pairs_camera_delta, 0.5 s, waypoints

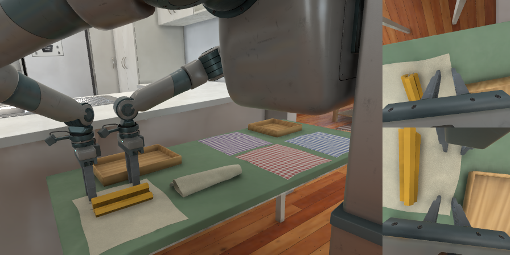R -197 187 904, 5 97 25, -52 -19 83, 33. L -320 212 834, 5 97 25, -51 -19 84, 34. Base. Camera 413, -5 -97 -25

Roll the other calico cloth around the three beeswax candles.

R: position x=+1 y=+4 z=+1 grip=-8 | L: position x=+0 y=+3 z=+0 rotation rx=-0.1 ry=+0.0 rz=+0.1 grip=-5 | base forward=+0 left=+0 turn_left=+0.0
